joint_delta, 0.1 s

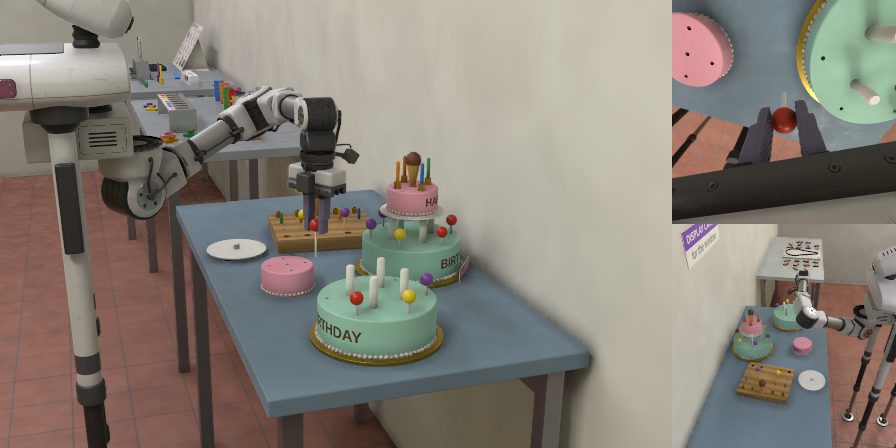R joints -31 110 73 116 63 95 57, 577 -215 193, -2 0 -100, 56 -83 -1, 24. Torso joints 554. Base. Camera 148 -1759 709, 28 91 -30, 96 -29 0

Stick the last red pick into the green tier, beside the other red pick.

R596511528447508491462490 T499 B500500500
